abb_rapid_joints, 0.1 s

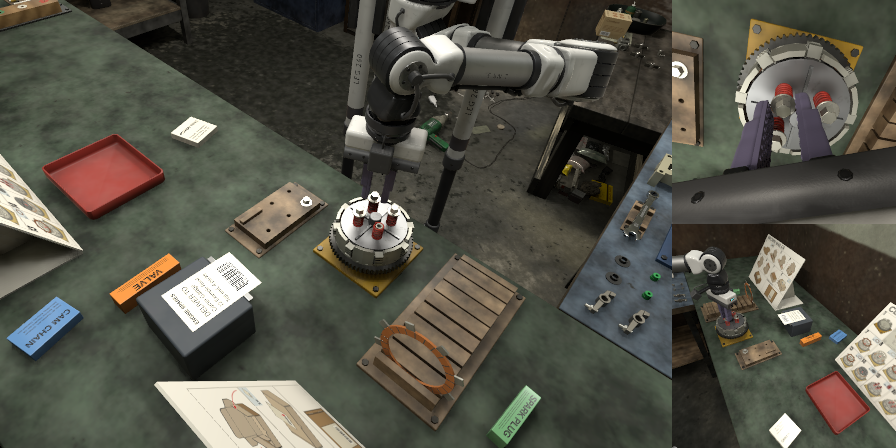R joints -65 104 74 110 71 99 125, 674 56 119, 0 0 -100, -11 99 0, 21. Torso joints 544. Base. Camera 1192 152 610, -64 -20 -74, -36 93 7
MoveAbsJ [-65.2,104.0,73.9,110.5,71.0,99.5,124.7], vmax, fine, tool0;
g_MoveTo 20.8;
Set_torso [543.8];
Set_base [0.0,0.0,0.0];

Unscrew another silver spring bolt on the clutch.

MoveAbsJ [-65.4,104.5,74.4,110.5,70.6,98.8,133.0], vmax, fine, tool0;
g_MoveTo 0.0;
Set_base [-0.2,0.1,0.0];
